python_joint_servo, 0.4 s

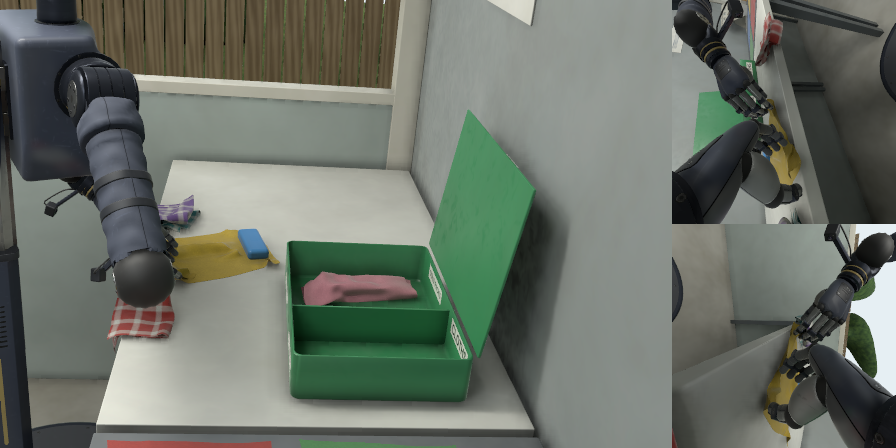R joints -5 53 -73 136 -33 -39 -6, 243 -72 27, 70 2 -71, -2 100 0, 45, tips 15 17 125, 21 77 125, 4 77 125, -13 78 122, -27 80 109. L joints 20 60 -104 137 -48 -48 20, 237 108 27, 70 2 -71, -3 100 0, 60, tips 15 -10 124, 21 -85 126, 4 -85 125, -13 -83 122, -28 -89 109. Torso joints 747. Base. Camera -294 -1586 832, 49 78 -39, 86 -50 8
right.servo_j([-0.096, 0.930, -1.270, 2.369, -0.576, -0.680, -0.105])
right.gripper.move(0.045)
right.move_thumb(0.015, 0.017, 0.125)
right.move_index(0.021, 0.077, 0.125)
right.move_middle(0.004, 0.077, 0.125)
right.move_ring(-0.013, 0.078, 0.122)
right.move_little(-0.027, 0.080, 0.109)
left.servo_j([0.354, 1.050, -1.810, 2.386, -0.842, -0.845, 0.351])
left.gripper.move(0.060)
left.move_thumb(0.015, -0.010, 0.124)
left.move_index(0.021, -0.085, 0.126)
left.move_middle(0.004, -0.085, 0.125)
left.move_ring(-0.013, -0.083, 0.122)
left.move_little(-0.028, -0.089, 0.109)
torso.move(0.747)
base.move(0.000, 0.000, 0.000)

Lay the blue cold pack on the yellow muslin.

right.servo_j([-0.049, 0.980, -1.270, 2.443, -0.445, -0.726, -0.123])
right.gripper.move(0.047)
right.move_thumb(0.015, 0.016, 0.124)
right.move_index(0.021, 0.078, 0.125)
right.move_middle(0.004, 0.078, 0.125)
right.move_little(-0.027, 0.081, 0.109)
left.servo_j([0.368, 1.054, -1.781, 2.462, -0.711, -0.928, 0.335])
left.gripper.move(0.079)
left.move_thumb(0.015, 0.000, 0.124)
left.move_index(0.021, -0.094, 0.125)
left.move_middle(0.004, -0.094, 0.125)
left.move_ring(-0.013, -0.094, 0.122)
left.move_little(-0.029, -0.095, 0.107)
